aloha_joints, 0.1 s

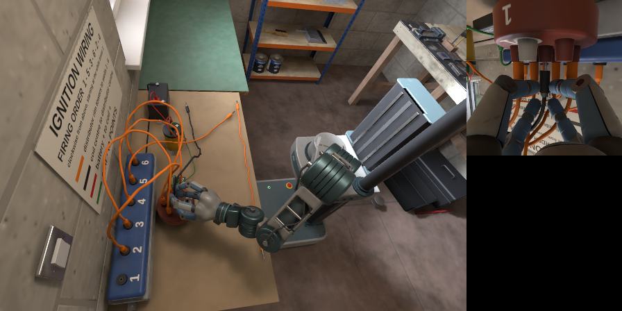R joints -59 23 44 111 66 -13 14, 678 158 982, 82 -50 -26, 53 51 68, 23, tips 0 -22 158, 23 0 158, 0 20 158, -21 0 158. Torso joints 580. Base. Camera 638 479 1715, -20 -53 -83, -98 15 14
[-1.035, 0.410, 0.771, 1.931, 1.153, -0.228, 0.243, 0.14, 0.000, -0.022, 0.158, 0.023, 0.000, 0.158, 0.000, 0.020, 0.158, -0.021, 0.000, 0.158, 0.580, 0.000, 0.000, 0.000]

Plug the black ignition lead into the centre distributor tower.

[-1.035, 0.409, 0.771, 1.931, 1.154, -0.228, 0.242, 0.11, 0.000, -0.022, 0.157, 0.023, 0.000, 0.157, 0.000, 0.015, 0.158, -0.016, 0.000, 0.158, 0.580, 0.000, 0.000, 0.000]
